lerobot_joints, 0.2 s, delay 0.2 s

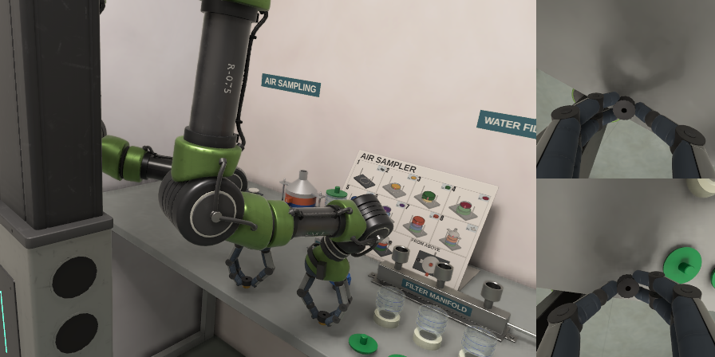R joints 17 -14 98 30 -105 58, 336 -248 46, 2 -6 -100, 32 -95 6, 16, tips 0 -16 145, 12 17 146, -12 17 146. L joints -46 -11 95 13 -49 158, 316 -45 40, -3 6 -100, 46 -88 -6, 16, tips 0 18 144, 12 -16 146, -12 -16 146. Torso joints 825. Base. Camera -359 -682 582, 71 64 -30, 69 -72 9
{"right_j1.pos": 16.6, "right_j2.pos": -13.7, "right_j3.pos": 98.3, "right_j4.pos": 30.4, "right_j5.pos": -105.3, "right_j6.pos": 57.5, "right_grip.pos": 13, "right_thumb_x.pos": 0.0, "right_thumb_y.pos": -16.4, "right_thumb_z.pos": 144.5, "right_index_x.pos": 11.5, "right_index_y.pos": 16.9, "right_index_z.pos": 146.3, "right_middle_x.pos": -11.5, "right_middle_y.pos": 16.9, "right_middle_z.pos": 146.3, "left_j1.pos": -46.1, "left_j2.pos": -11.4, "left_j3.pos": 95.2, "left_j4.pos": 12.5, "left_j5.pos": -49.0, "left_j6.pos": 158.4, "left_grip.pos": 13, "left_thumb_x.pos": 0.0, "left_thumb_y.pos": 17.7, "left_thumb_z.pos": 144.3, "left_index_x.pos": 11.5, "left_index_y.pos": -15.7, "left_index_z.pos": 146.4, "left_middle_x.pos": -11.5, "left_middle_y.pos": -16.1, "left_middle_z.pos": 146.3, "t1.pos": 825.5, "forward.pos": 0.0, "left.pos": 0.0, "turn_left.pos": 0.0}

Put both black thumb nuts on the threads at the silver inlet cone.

{"right_j1.pos": 9.6, "right_j2.pos": -16.8, "right_j3.pos": 104.7, "right_j4.pos": 34.5, "right_j5.pos": -108.9, "right_j6.pos": 62.0, "right_grip.pos": 1, "right_thumb_x.pos": 0.0, "right_thumb_y.pos": -4.6, "right_thumb_z.pos": 139.8, "right_index_x.pos": 11.5, "right_index_y.pos": 6.9, "right_index_z.pos": 143.2, "right_middle_x.pos": -11.5, "right_middle_y.pos": 7.5, "right_middle_z.pos": 143.0, "left_j1.pos": -46.1, "left_j2.pos": -11.6, "left_j3.pos": 97.1, "left_j4.pos": 12.2, "left_j5.pos": -50.8, "left_j6.pos": 158.9, "left_grip.pos": 1, "left_thumb_x.pos": 0.0, "left_thumb_y.pos": 6.9, "left_thumb_z.pos": 140.3, "left_index_x.pos": 11.5, "left_index_y.pos": -6.9, "left_index_z.pos": 143.5, "left_middle_x.pos": -11.5, "left_middle_y.pos": -7.5, "left_middle_z.pos": 143.6, "t1.pos": 825.5, "forward.pos": 0.0, "left.pos": 0.0, "turn_left.pos": 0.0}
